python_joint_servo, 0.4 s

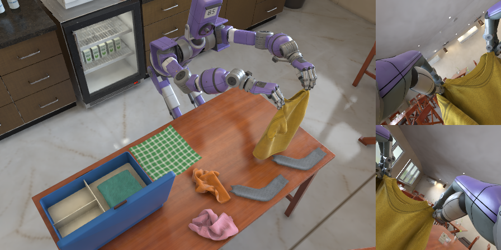R joints 140 20 -61 48 64 -37 10, 815 -104 455, 72 26 -65, 61 22 76, 0, tips 14 42 125, 22 52 126, 5 46 124, -13 47 122. L joints 144 18 -73 48 65 -33 20, 814 63 457, 72 -26 -64, -60 22 -77, 0, tips 15 -41 125, 21 -53 126, 3 -49 126, -13 -47 121. Torso joints 261. Base. Camera 1343 -1045 1486, -49 41 -77, 61 79 3
right.servo_j([2.436, 0.357, -1.071, 0.844, 1.125, -0.641, 0.173])
right.gripper.move(0.000)
right.move_thumb(0.014, 0.042, 0.125)
right.move_index(0.022, 0.052, 0.126)
right.move_middle(0.005, 0.046, 0.124)
right.move_ring(-0.013, 0.047, 0.122)
left.servo_j([2.511, 0.309, -1.270, 0.833, 1.132, -0.570, 0.347])
left.gripper.move(0.000)
left.move_thumb(0.015, -0.041, 0.125)
left.move_index(0.021, -0.053, 0.126)
left.move_middle(0.003, -0.049, 0.126)
left.move_ring(-0.013, -0.047, 0.121)
torso.move(0.261)
base.move(0.000, 0.000, 0.000)

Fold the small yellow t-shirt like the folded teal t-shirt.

right.servo_j([2.424, 0.366, -1.067, 0.855, 1.136, -0.637, 0.160])
right.move_thumb(0.019, 0.075, 0.108)
right.move_index(0.019, 0.029, 0.115)
right.move_middle(0.005, 0.038, 0.120)
left.servo_j([2.502, 0.318, -1.266, 0.846, 1.143, -0.574, 0.336])
left.move_thumb(0.019, -0.077, 0.108)
left.move_index(0.019, -0.030, 0.116)
left.move_middle(0.005, -0.039, 0.120)
left.move_ring(-0.013, -0.047, 0.122)
